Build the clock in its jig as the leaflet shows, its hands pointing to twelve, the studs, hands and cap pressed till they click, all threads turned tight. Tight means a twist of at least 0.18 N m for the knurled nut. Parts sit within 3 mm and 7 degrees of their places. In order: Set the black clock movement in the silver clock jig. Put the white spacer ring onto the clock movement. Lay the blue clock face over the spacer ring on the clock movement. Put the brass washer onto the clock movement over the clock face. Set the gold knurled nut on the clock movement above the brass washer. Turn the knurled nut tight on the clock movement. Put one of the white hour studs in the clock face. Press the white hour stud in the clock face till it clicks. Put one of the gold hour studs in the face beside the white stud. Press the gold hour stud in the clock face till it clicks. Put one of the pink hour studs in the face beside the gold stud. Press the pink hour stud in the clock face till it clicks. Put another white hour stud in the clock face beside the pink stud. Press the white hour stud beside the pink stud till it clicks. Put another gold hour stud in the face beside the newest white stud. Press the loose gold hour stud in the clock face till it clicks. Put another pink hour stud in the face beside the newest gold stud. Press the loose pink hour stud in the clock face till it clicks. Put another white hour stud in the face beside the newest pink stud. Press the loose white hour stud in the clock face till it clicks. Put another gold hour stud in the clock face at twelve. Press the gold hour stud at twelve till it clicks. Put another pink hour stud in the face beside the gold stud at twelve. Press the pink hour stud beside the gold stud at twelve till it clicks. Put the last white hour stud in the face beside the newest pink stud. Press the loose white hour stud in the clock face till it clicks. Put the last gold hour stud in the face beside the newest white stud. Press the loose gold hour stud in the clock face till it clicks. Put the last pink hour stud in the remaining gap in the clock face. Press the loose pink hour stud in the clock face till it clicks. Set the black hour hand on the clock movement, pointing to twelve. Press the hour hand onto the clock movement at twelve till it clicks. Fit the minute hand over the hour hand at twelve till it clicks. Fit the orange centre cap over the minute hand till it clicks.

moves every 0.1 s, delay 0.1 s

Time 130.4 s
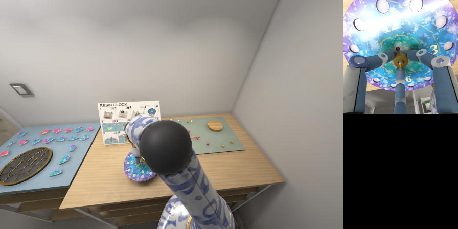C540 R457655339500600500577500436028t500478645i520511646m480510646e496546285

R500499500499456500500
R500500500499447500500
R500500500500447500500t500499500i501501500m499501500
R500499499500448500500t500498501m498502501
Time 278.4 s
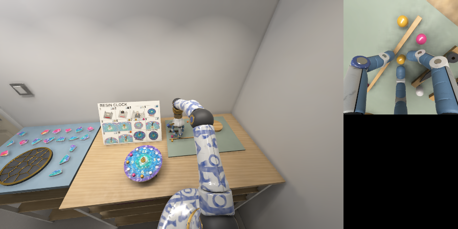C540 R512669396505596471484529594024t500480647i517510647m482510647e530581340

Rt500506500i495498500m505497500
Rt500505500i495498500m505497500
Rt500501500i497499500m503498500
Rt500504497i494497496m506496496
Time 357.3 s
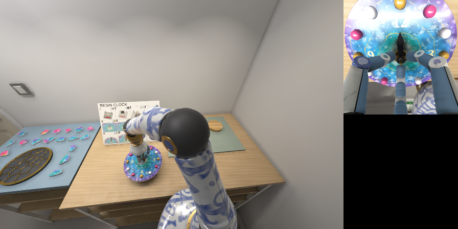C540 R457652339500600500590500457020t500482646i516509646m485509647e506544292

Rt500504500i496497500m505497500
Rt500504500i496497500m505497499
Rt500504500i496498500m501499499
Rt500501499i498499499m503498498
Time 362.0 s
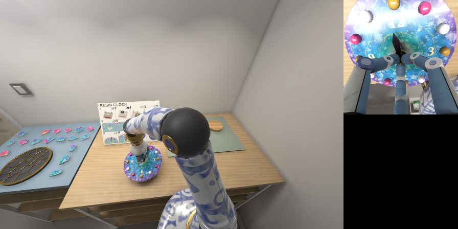C540 R457651339500600500586500448011t500485645i512506645m489506645e506544292

Rt500496501i505503501m494504501
Ri501501500m498501500
R500499500t500501500m501499500
R500495500m501499500
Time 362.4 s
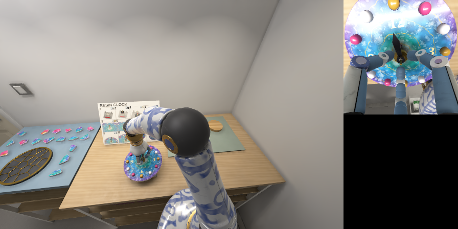C540 R457652339500600500586500448028t500478647i518511647m481511647e506544292

R500492500
R500490500
R500490500
hold
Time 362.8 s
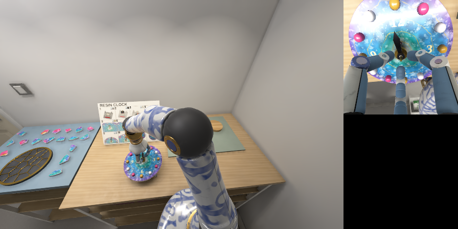C540 R457648339500600500586500448026t500479647i518511647m482511647e507544291

R500498500
hold
hold
R500503500500496500500
R500507500500491500500
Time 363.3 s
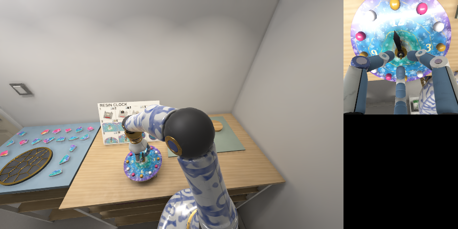C540 R457647339500600500586500448026t500479647i518511647m482510647e507543291

R500508500500489500500
R501508500500489500500
R501508500500489500500
R500508500500489500500
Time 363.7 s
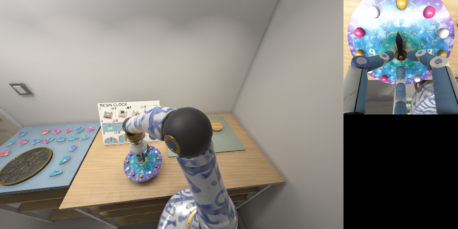C540 R457650339500600500592500461026t500479647i518511647m482510647e507544292

R500505500500493500500
hold
hold
Rt500503500i498499500m502499500
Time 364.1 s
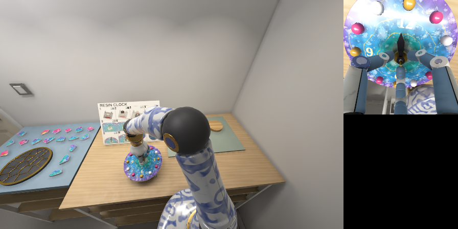C540 R457652339500600500596500471026t500479647i518511647m482510647e506544293

Rt500506500i496498500m504498500
Ri496498500m504498500
Rt500506500i496497500m505497500
Rt500506500i496497500m505497500
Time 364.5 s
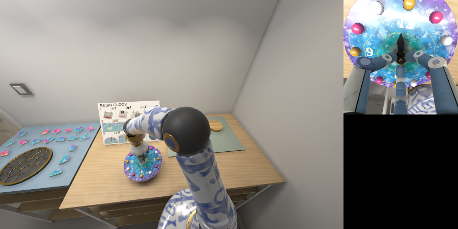C540 R457652339500600500596500471018t500484647i515509647m485509647e506544293

Rt500506500i496497500m505497500
Rt500500499i495498500m501500500
Rt500504498i497499499m504498498
Rt500507496i494496496m508495495
Rt500507498i496497497m507496497
Rm506496497
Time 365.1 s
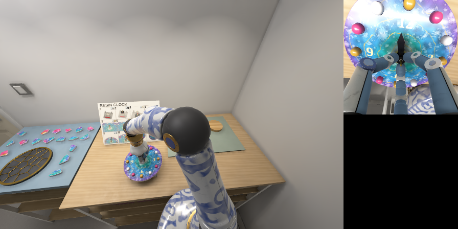C540 R457652339500600500596500471011t500487647i512507647m488507647e506544293

R500502500t500505498
R500505500
R501506500
R501508500t500506497i494496497m506496497
R500510500t500507497i493496497m507496497
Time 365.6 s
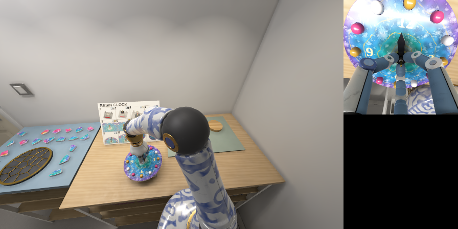C540 R457653339500600500596500471011t500487647i512507646m488507646e506545294

R500512501m508496497
R500514501
R500516500
Ri493496497
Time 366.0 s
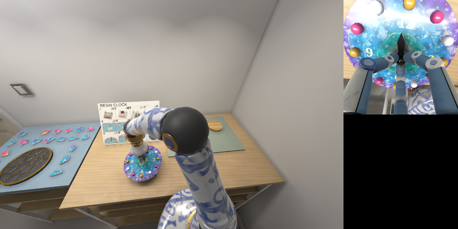C540 R457653340500600501596500471011t500487647i512507646m488507645e505545294

hold
R500516500499500500500
hold
Rt500511495i488493495m512493495
Rt500523486i473485482m526484482
Rt500535473i461477462m539477462
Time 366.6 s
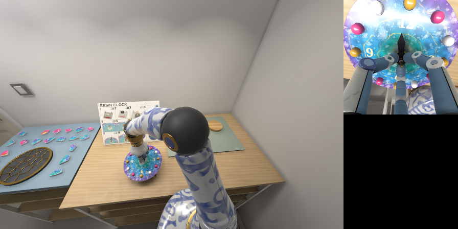C540 R457653339499600501596501471010t500488647i512507645m489507645e505545294

Rt500539467i457475452m543475452
R501514500
R501510500
R501505500
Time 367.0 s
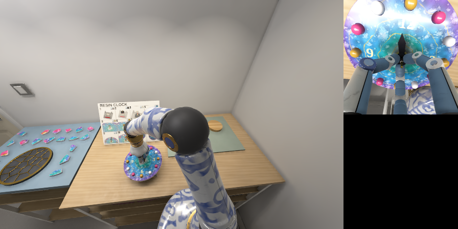C540 R457653339499600501596501471007t500490645i511507644m489505644e505545294

R501501500
R501497500
R501496500
Rt500535473i461476461m540480461
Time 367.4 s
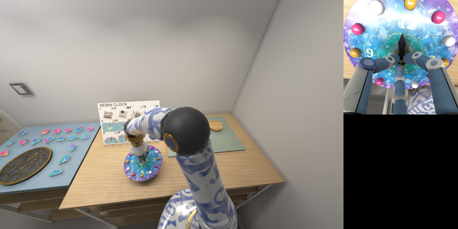C540 R457653339500600500596500471007t500490645i511508644m489504644e506545293

Rt500530479i465478469m535483470
Rt500529480i466479470m534484471
Ri466478469
hold
R500498500
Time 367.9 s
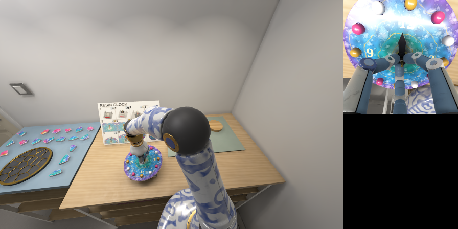C540 R457653339500600500596500471008t500490646i511508645m489504645e506544293

hold
R501498500
R501498500
hold
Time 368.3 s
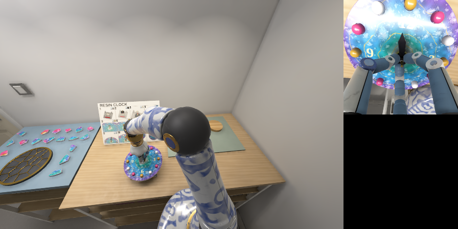C540 R457652339500600500596500471007t500490645i511508645m489504645e506544293

Rt500528480i467479469m536483468
R500501500500503500500t500524482i468481471m534484470
R500501500500509500500t500527479i465479466m537483465
R500501501500510500500i465479465m537482464
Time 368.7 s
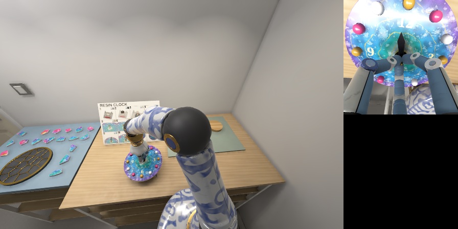C540 R457652339500600500594500465002t500494644i509506644m490502645e506544293

R500501501500506500500t500528478i464479464m537482463
Ri463479463m538481462
Rt500529476i462479461m538481460
Rt500530475i462478460m538481459
hold
Rt500531474i461478458m539480457
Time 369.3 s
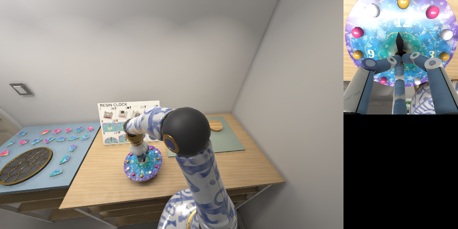C540 R457652339500600500592500460002t500493644i510505645m491502645e506544293

Rt500528478i463479464m537482463
R500500501t500514490i477487482m523490482
Rt500495500i498499498m502502498
Rt500485503i509506502m490509502
Rt500482503i511507502m489510502
Rt500486503m488510503
Rt500496501i504503501m495504501
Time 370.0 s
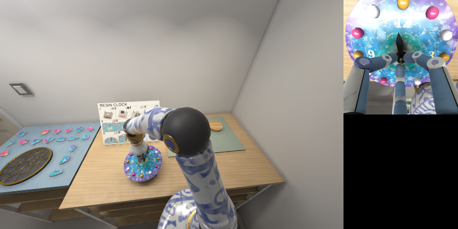C540 R457652339500600500592500460020t500481646i515509646m485509646e506544293

Rt500501500i501500500m499500500
R501498500m502499500
R501494500
R500492500m501499500
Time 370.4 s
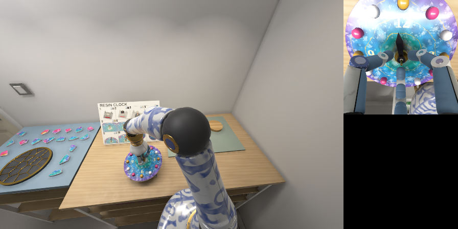C540 R457651339500600500592500460030t500477647i520511646m480512647e506544293

R500491500i499500500
R500493500
hold
hold
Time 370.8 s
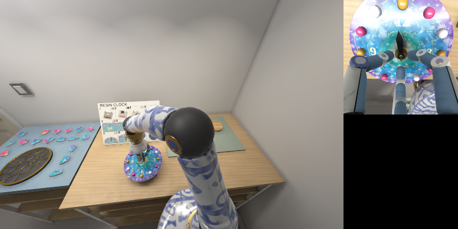C540 R457648339500600500592500460028t500478647i519511646m481511647e507543291

hold
hold
hold
R500501500
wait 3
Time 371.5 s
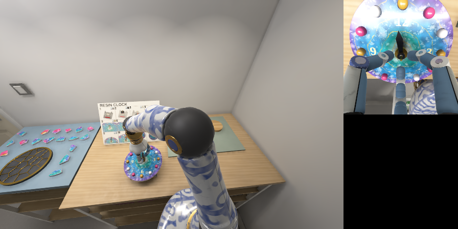C540 R457648339500600500592500460028t500478647i519511646m481511647e507543291

R501495500
R502490500
R508491500
R514496500
R518498500
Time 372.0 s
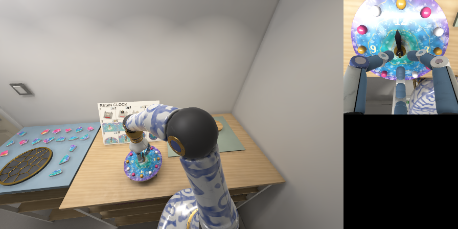C540 R459646339500600500592500460028t500478647i519511646m481511647e509542290

R518498499
R511499499
R504500500
hold
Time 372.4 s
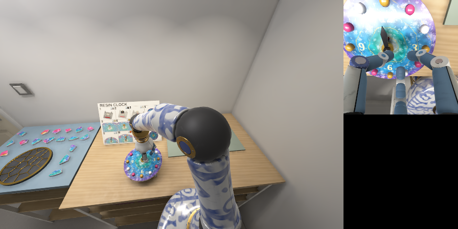C540 R465645339499600500592501460028t500478647i519511646m481511647e513541288

hold
R497500501500499500500t500497500i503502500m497501500
R493500503500498500500t500492500i508504500m493504500
R491500504500497500500t500487500i512507500m488507500
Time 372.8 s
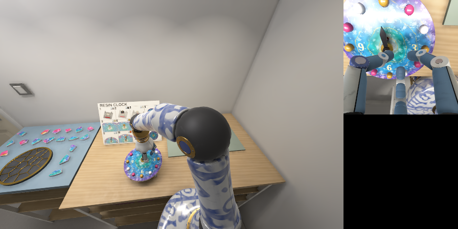C540 R465645339500600500592500461029t500477647i519511646m480511647e512541288

R492500504500497500500t500486500i513508500m487508500
R492500503500497500500t500490500
R492500503500497500500i505503500
R492499504500497500500
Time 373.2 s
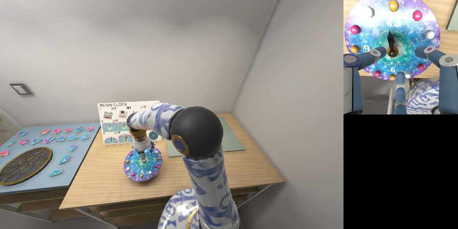C540 R461645341500600500594500465059t500462647i532519646m467519647e510542290

R492500504500497500500
R492501504500496500500
R493503503
R496505502501498500500
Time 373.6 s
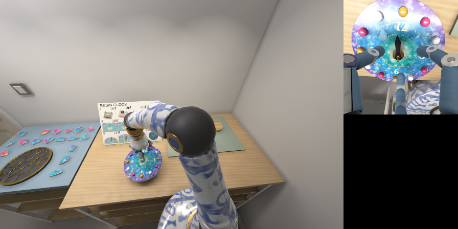C540 R458645342500600500595500470063t500460647i534520646m465520647e508544292

R498508501
R500509500500500500500
R500509500
R500508500
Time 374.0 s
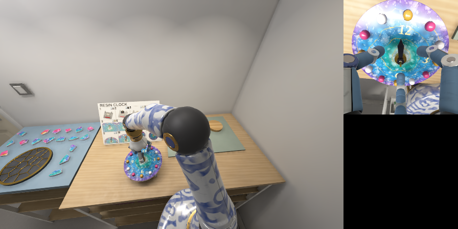C540 R457648343500600500596500471063t500460647i534520646m465520647e506545294

R500508500
R500508500
R500508500
R500508499
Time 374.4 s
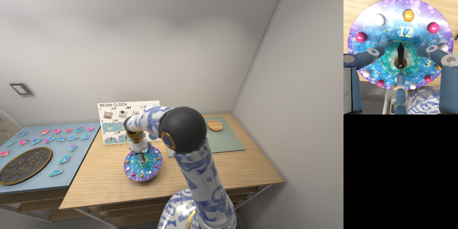C540 R456652343500600500596500471063t500460647i534520646m465520647e505546295

R501508499
hold
hold
hold
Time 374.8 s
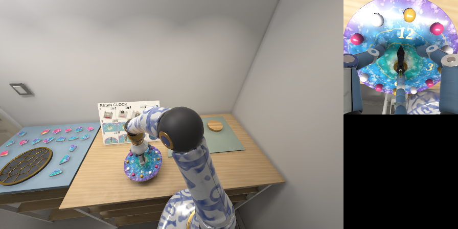C540 R457655343500600500596500471063t500460647i534520646m465520647e504546296

R500500501t500503500i498499500m503498500
Rt500505500i496497500m504497500
R500499501t500505500m504497500
Rt500505500i496497500m505497500
Rt500505500i496498500m501500500
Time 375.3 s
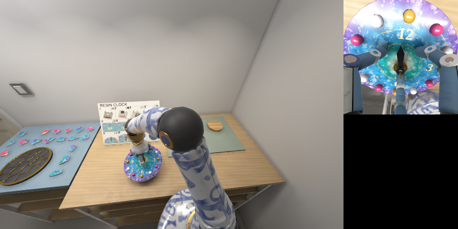C540 R457655343500600500596500471056t500464647i531518646m468518647e504546296

Rt500505500i496498500
Rt500505500i496498500
Rt500505500i496498500
R500500500t500505500i496498500
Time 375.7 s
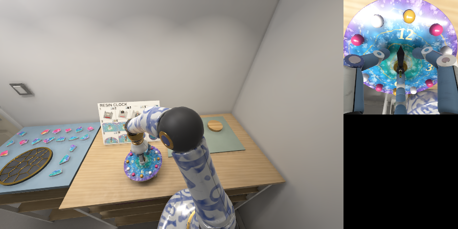C540 R457655343500600500596500471049t500471647i527515646m468518647e504546296

Rt500505500i496498500
Rt500505500i496498500
Rt500505500i496498500
Rt500505500i496498500
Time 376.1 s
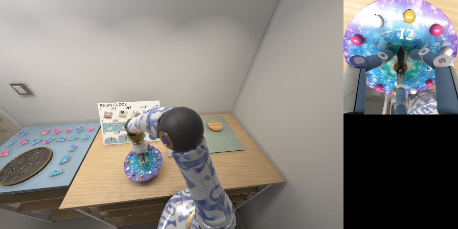C540 R457655343500600500596500471040t500478647i522513646m468519647e504546296

Rt500505500i496498500
Rt500505500i496498500
Rt500505500i496497500
Rt500505500i496497500
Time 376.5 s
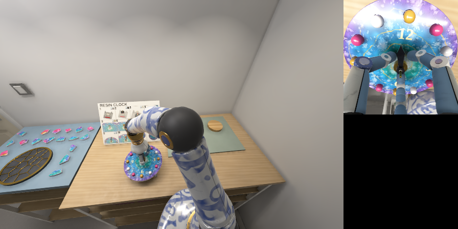C540 R457655343500600500596500471034t500483647i518511646m468519647e504546296

Rt500505500i496497500
Rt500500499i496498500
Rt500499499i496498500
Ri495497500
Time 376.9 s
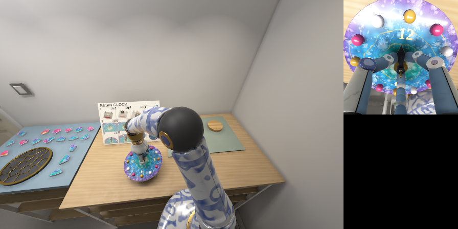C540 R457655343500600500596500471028t500486647i513508647m468519647e504546296

Ri499499500
Rt500504499i497498498m505497499
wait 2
R500500500t500510495i488492492m514491495
Rt500520488i476485482m527484487
Rt500529480i466480469m538477476
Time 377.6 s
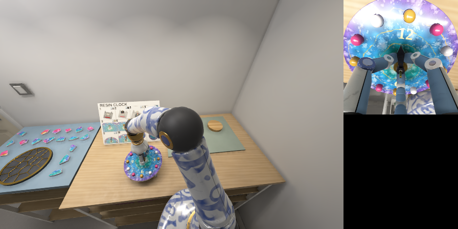C540 R457655343500600500596500471023t500488646i510506646m471517646e504546296

Rt500531477i465478464m541476472
R499498503t500532474i464477460m541475470
Rt500529475i466482461m547472461
R499499501t500529475i465483459m546472462
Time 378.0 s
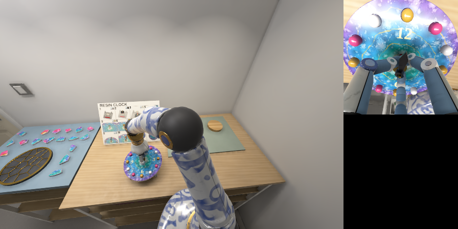C540 R457655343500600500596499471011t500495642i504499641m473517645e504547296

hold
hold
hold
hold
Rt500525479i468485466m541474469
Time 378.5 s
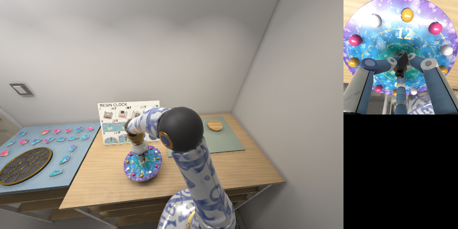C540 R457655343500600500596500471011t500495642i504499641m473517645e504547296

Rt500521484i472487474m536477477
Rt500516489i478490481m530480483
Rt500511493i484494488m523484489
Rt500505497i491498494m515489494
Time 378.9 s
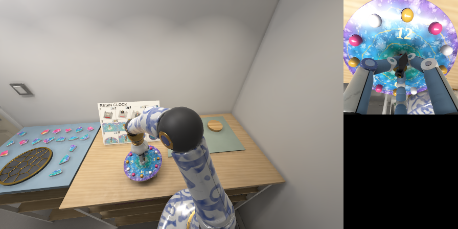C540 R457655343500600500596500471012t500495642i504499641m473517646e504546296

Rt500501500i496501499m509492497
R499498501t500495503i503504503m501497500
Ri504504503
R500499500t500499501i501501501m502498500
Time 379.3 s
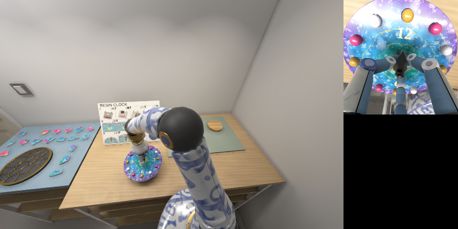C540 R457655343500600500596500471017t500491644i506502643m470518647e504546296

R500500498t500503498i498498498m501499499
R501500496t500503498i498498498m500500499
R501499495t500501498i499498498m499501499
R501499494t500500499i500499499m498501500
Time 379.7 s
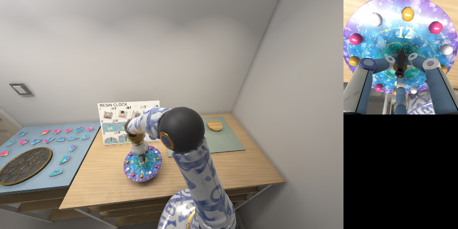C540 R457655342500600500596500471018t500491644i507503643m470518646e504546295

R502500493t500499499i501500499m497502500
R502500494t500489501i510507501m496502501
Rt500485501i514511502m498501500
R500501496t500484502i516513503m500499500
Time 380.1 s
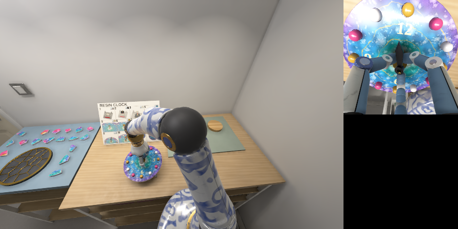C540 R457655340500600500596500471029t500483645i512505643m467520647e505545294

Rt500491501i508506502m502498500
Rt500499501i502502501m503498500
Ri499499501m504498500
Rt500503500m504498500
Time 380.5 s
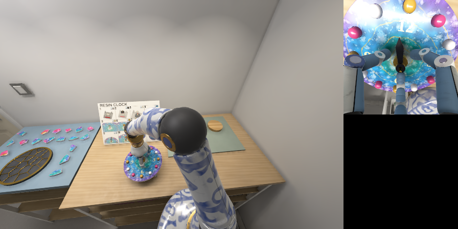C540 R457655340500600500596500471044t500473646i523513646m469518646e505545294

R500499500t500502500i499499500m502499500
R501496500500499500500t500505500i496498500m506497500
R501494499500498500500i496498500m510494500
R500493499500498500500t500501500i498499500m501499500
